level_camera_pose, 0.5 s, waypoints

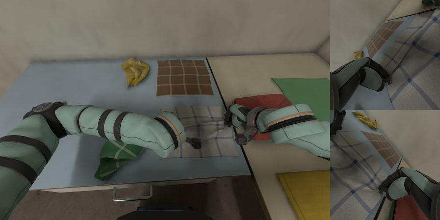R 216 405 229, -1 100 3, -14 -4 99, 0, tips 13 38 102, 18 43 105, 3 43 104. L 11 428 218, 0 100 1, -1 1 -100, 0, tips 13 -36 103, 17 -48 104, 4 -47 104. Base. Head 0 38. Camera 566, 0 82 58, 100 0 0
R554601307499600503486496599000t500500500i500500500m500500500 L503607304500600501499501400000t500500500i500500500m500500500 B500500500 E500500

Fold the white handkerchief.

R554600308500600502491498600000t504525485i498481490m501491495 L502603305500600500503500400000t504474485i500519491m500508496 E501500
